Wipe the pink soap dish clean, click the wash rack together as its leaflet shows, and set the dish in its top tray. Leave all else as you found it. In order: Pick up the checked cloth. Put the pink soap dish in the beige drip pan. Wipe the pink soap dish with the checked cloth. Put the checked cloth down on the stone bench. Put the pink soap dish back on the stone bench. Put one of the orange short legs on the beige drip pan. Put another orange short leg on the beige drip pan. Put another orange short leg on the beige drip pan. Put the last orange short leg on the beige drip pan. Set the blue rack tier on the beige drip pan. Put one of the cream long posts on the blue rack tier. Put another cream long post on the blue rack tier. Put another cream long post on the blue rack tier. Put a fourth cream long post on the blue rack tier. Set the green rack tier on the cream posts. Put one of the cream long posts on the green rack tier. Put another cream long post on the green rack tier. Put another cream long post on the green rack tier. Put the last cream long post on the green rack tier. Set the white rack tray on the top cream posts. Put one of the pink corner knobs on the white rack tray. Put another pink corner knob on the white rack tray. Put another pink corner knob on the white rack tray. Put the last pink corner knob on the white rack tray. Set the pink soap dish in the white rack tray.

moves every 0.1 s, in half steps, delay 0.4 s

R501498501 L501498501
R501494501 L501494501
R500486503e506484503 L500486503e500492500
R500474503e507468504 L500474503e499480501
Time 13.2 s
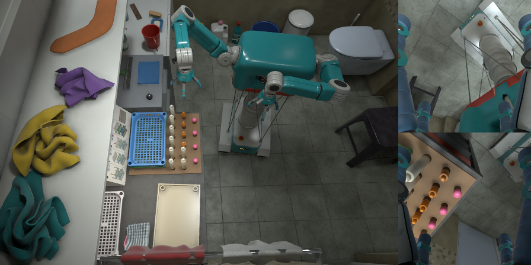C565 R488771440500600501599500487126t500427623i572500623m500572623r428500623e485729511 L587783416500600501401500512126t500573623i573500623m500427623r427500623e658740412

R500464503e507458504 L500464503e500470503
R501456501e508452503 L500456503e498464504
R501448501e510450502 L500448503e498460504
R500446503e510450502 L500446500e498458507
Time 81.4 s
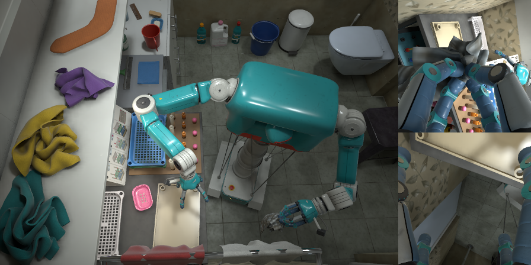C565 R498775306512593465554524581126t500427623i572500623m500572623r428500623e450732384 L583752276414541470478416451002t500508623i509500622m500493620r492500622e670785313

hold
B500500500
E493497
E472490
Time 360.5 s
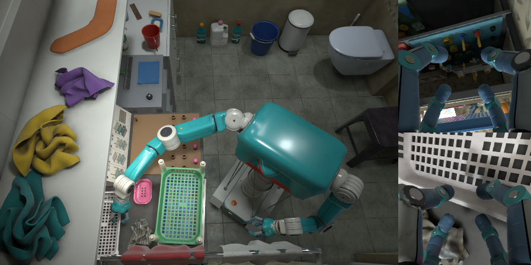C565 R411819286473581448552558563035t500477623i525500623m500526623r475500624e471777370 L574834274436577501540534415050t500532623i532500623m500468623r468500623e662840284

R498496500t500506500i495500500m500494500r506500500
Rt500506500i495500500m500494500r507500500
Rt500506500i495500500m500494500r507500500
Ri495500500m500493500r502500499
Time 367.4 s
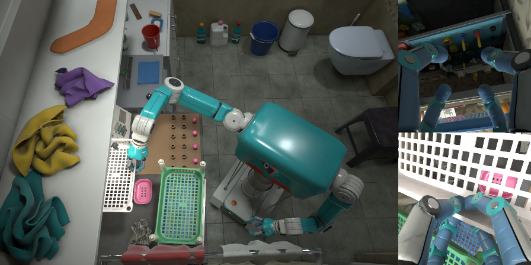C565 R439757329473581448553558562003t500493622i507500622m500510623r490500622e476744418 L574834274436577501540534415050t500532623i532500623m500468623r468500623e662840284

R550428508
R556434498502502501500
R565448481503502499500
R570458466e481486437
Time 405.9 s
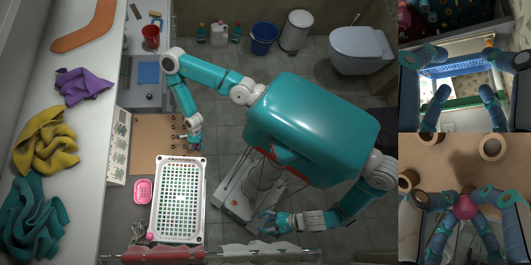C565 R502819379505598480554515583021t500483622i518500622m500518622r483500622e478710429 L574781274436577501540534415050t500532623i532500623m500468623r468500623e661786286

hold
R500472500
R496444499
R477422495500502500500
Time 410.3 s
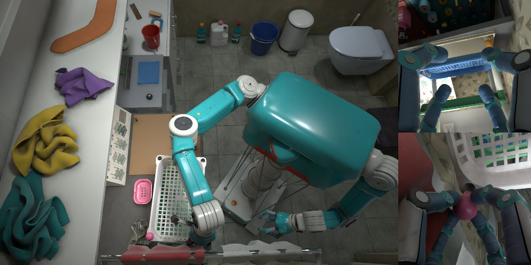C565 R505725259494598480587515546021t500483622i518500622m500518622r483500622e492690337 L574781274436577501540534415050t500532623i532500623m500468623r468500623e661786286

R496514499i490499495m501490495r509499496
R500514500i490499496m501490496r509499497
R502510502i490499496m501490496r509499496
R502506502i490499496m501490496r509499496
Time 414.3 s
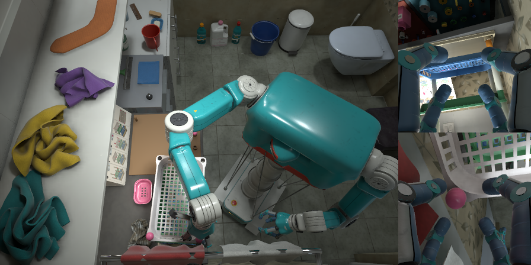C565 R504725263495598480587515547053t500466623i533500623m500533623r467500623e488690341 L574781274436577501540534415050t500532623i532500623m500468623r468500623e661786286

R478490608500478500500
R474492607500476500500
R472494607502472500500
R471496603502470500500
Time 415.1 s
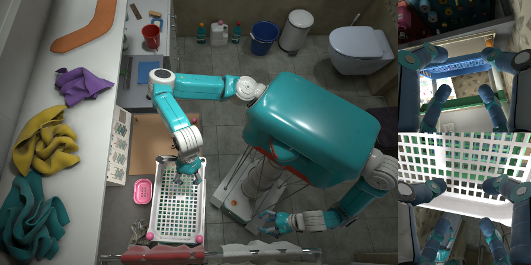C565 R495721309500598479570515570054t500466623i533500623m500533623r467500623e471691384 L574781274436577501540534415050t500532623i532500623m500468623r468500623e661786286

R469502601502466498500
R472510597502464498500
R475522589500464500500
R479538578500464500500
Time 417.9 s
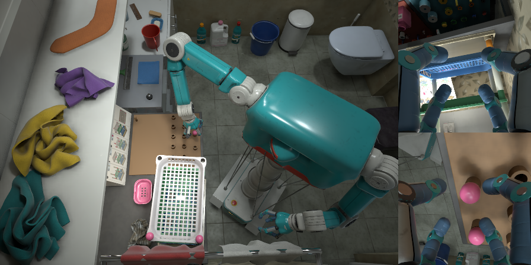C565 R501812398521598497441515579054t500466623i533500623m500533623r467500623e484696435 L574781275436577501540534415050t500532623i532500623m500468623r468500623e661786286

hold
R498498500
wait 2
R500514500t500501500i499500500m500499500r501500500
R500528498t500509500i490500500m500490500r509500500
R500530500t500511500i488500500m500488500r511500500
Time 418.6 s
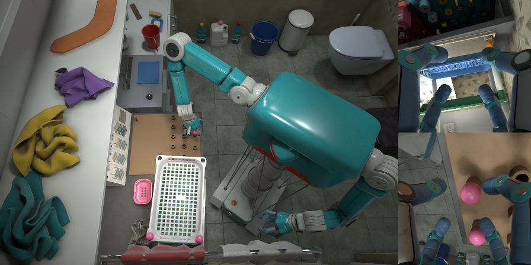C565 R501812398521598497441515579054t500466623i533500623m500533623r467500623e483697435 L574781274436577501540534415050t500532623i532500623m500468623r468500623e661786286

R500526500t500511500i488500500m500488500r511500500
R500514500t500511500i488500500m500488500r511500500
Rt500511500i489500500m500489500r511500500
Rt500503499i494500498m500494498r505500498
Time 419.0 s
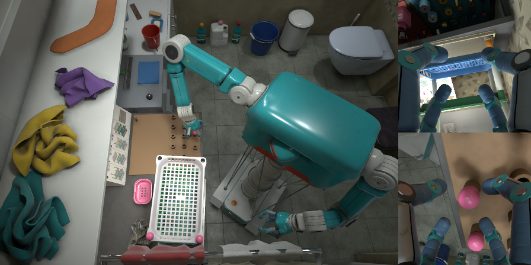C565 R501815398521598497441515579049t500469623i532500623m500531623r469500623e482700434 L574781274436577501540534415050t500532623i532500623m500468623r468500623e661786286

Rt500505497i490500495m500489494r509500495
Rt500509494i485500491m500483490r515500491
Rm500484492
R502498500m500485492r513500493
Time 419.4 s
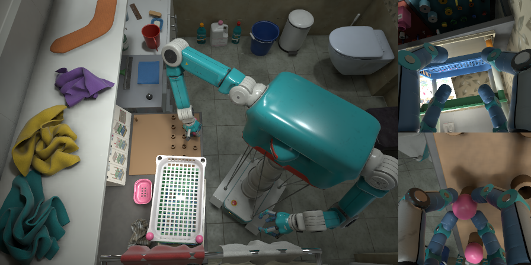C565 R501819398521598497441515579023t500482623i518500624m500519624r481500623e481703433 L574781274436577501540534415050t500532623i532500623m500468623r468500623e661786286

Rr513500494
hold
hold
hold
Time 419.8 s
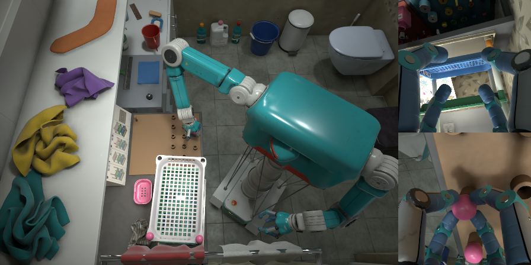C565 R501819398521598497441515579021t500483622i516500623m500517623r482500622e481703433 L574781274436577501540534415050t500532623i532500623m500468623r468500623e661786286

hold
hold
hold
R502472500
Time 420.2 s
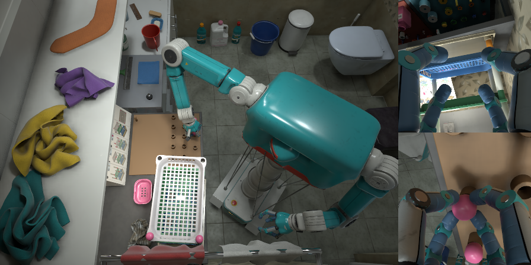C565 R501819398521598497441515579021t500483622i516500622m500517622r482500622e481703433 L574781274436577501540534415050t500532623i532500623m500468623r468500623e661786286

R498446498500502500500
R480428487500508500500
R459420476500516500500
R444418466500522500500
R441420463500524498500
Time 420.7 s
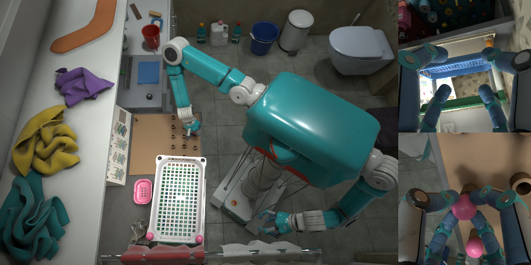C565 R501815398521598497441515579021t500483622i516500622m500517622r482500622e482701434 L574781275436577501540534415050t500532623i532500623m500468623r468500623e661786286

R445416462500526498500
R451412461500528500500
R461410460500530500500e524476516
R470406459500532500500
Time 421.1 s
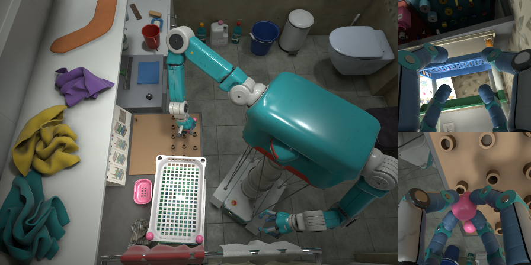C565 R491799392520598495452514586021t500483622i516500622m500517622r482500622e487688436 L574781274436577501540534415050t500532623i532500623m500468623r468500623e661786286

R479402461498536500500
R487402464500536500500
R493402463500536500500
R493402463500536500500
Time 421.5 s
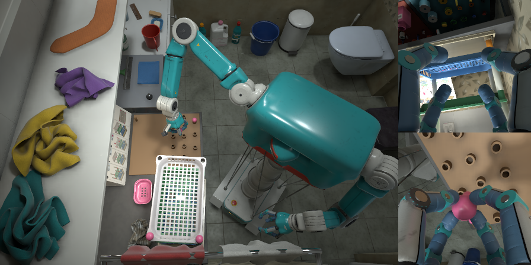C565 R481780383518598490472515595021t500483622i516500622m500517622r482500622e492681438 L574781274436577501540534415050t500532623i532500623m500468623r468500623e661786286

R493400463500536498500
R495402463500536498500
R495402463500536500500
R494402461500536500500
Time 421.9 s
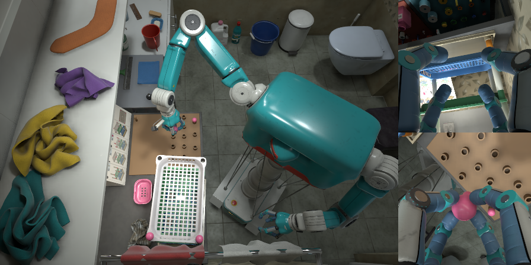C565 R478761375515598486495515599021t500483622i516500622m500517622r482500622e497676441 L574781274436577501540534415050t500532623i532500623m500468623r468500623e661786286

R490412454498536500500
R488424444498536500500
R484448429500536500500
R480468414500536500500
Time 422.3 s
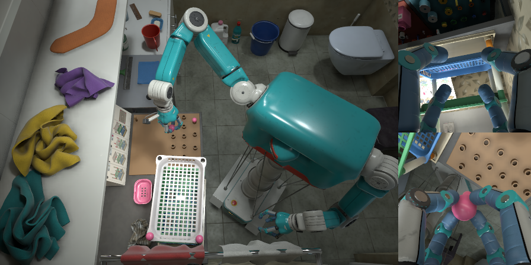C565 R477740366511598483522514596021t500483622i516500622m500517622r482500622e498675441 L574781274436577501540534415050t500532623i532500623m500468623r468500623e661786286

R478490404500534500500e423556406
R480504404500530500500
R485506423500524500500
R489506448498516500500
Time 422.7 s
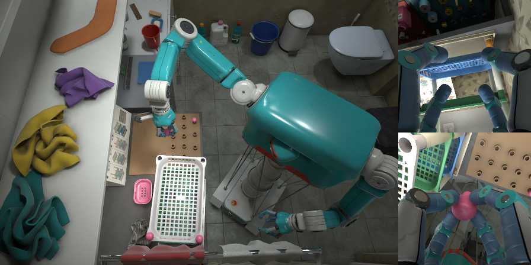C565 R474724354506598480547515587021t500483622i516500622m500517622r482500622e488681433 L574781275436577501540534415050t500532623i532500623m500468623r468500623e661786286

R496502473498508502500
hold
hold
hold
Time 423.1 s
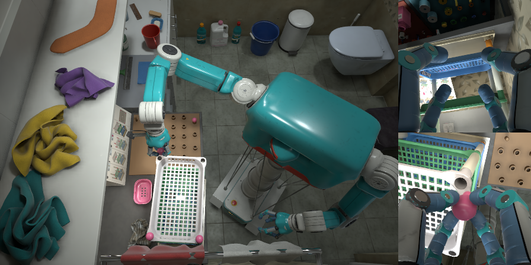C565 R469724333502598480566514574021t500483622i516500622m500517622r482500622e474691414 L574781274436577501540534415050t500532623i532500623m500468623r468500623e661786286

hold
R500498502
R498500502
R492506503
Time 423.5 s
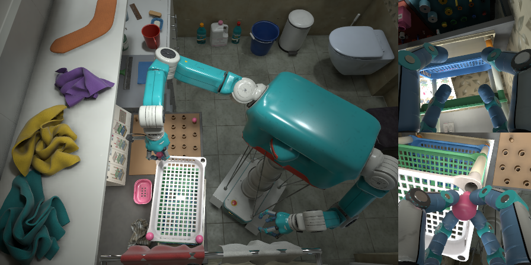C565 R468724330501598479568515572021t500483622i516500622m500517622r482500622e473692410 L574781274436577501540534415050t500532623i532500623m500468623r468500623e661786286

R492510503
R495512503
R500512502
R502510500
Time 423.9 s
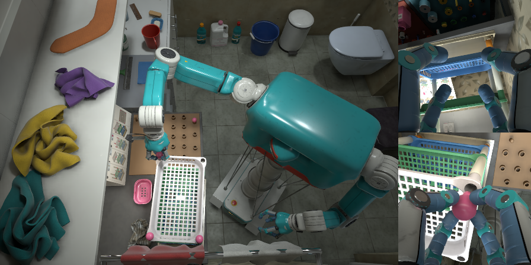C565 R468725330501598479568515572021t500483622i516500622m500517622r482500622e473693410 L574781274436577501540534415050t500532623i532500623m500468623r468500623e661786286

R502504500
hold
R500498502
hold
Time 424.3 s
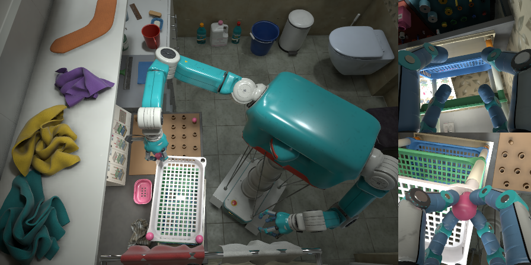C565 R467728331501598479568515572021t500483622i516500622m500517622r482500622e473693411 L574781274436577501540534415050t500532623i532500623m500468623r468500623e661786286

hold
R502506500
R502514498
R502520500
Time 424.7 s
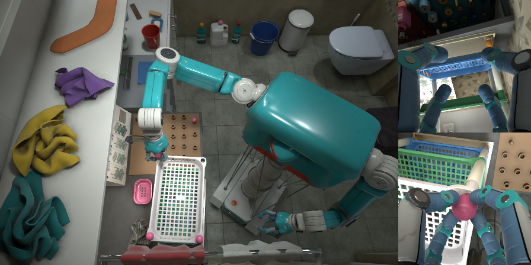C565 R467729331501598479568515572021t500483622i516500622m500517622r482500622e473694411 L574781274436577501540534415050t500532623i532500623m500468623r468500623e661786286

R502520500
R502520502i487499494m499486493
R500522500
R500520500
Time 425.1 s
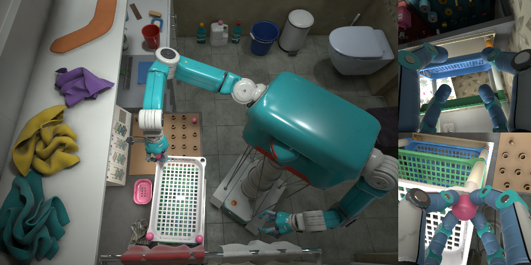C565 R467731331501598479568515572021t500483622i516500622m500517622r482500622e473694412 L574781274436577501540534415050t500532623i532500623m500468623r468500623e661786286

R500518500
R500508500
R500500500
R500498500
hold
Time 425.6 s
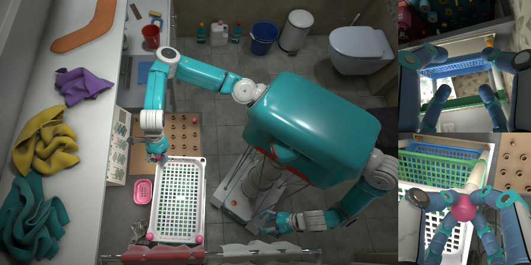C565 R467732331500598478568516572020t500483622i516500622m500516621r483500622e473694412 L574781275436577501540534415050t500532623i532500623m500468623r468500623e661786286

hold
R500498500t500504498i493500497m500492497r507500497
R500496500t500501500i499500500m500499500r501500500
Rt500499500i501500500m500501500r499500500
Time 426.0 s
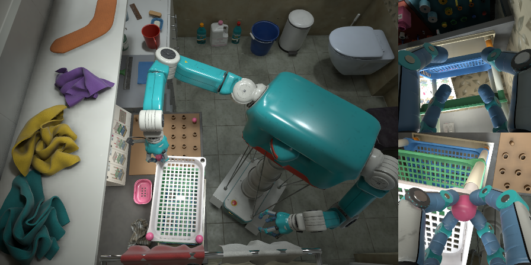C565 R467731331500598479568515572020t500483622i516500622m500517622r482500622e473694412 L574781274436577501540534415050t500532623i532500623m500468623r468500623e661786286

R502496502t500497500i503500500m500503500r497500500
Rt500496500i504500500m500503500r496500500
Rt500492500i510500500m500509500r492500500
Rt500490501i512500501m500511501r490500501
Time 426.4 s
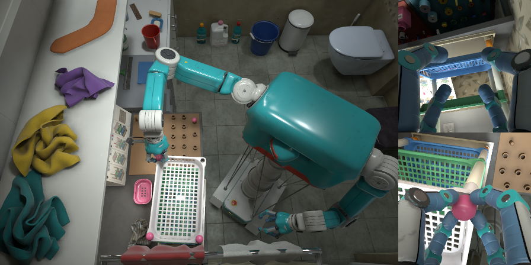C565 R467731331501598479568515572023t500481622i517500622m500518622r481500623e473694411 L574781274436577501540534415050t500532623i532500623m500468623r468500623e661786286

Rt500491501m500510501r491500501
hold
Ri503500500r497500500
R500496500t500498500i503500500m500502500r498500500
R502478502t500498500i503500500m500503500r497500500
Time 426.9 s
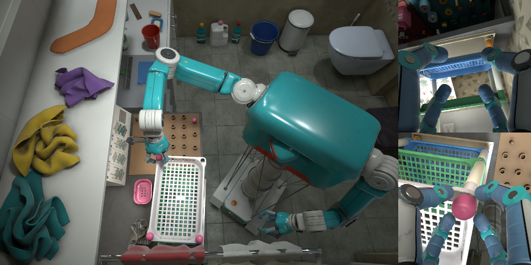C565 R467731331501598479568515572038t500474623i526500622m500525623r474500623e473694412 L574781274436577501540534415050t500532623i532500623m500468623r468500623e661786286

R503456508500496500500r498500500
R506456529500486500500
R510472554500474500500
R514484569502466500500
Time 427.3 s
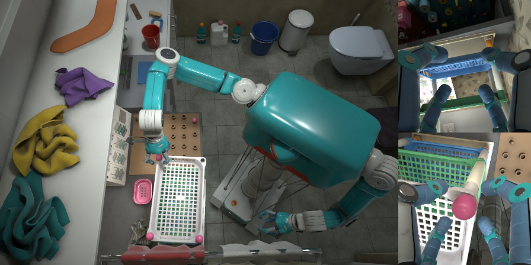C565 R467731331501598479568515572050t500468623i532500623m500532623r468500623e473694412 L574781274436577501540534415050t500532623i532500623m500468623r468500623e661786286

R516488573502464500500
R515494567500464500500
R513504563500464498500
R512518558500464498500
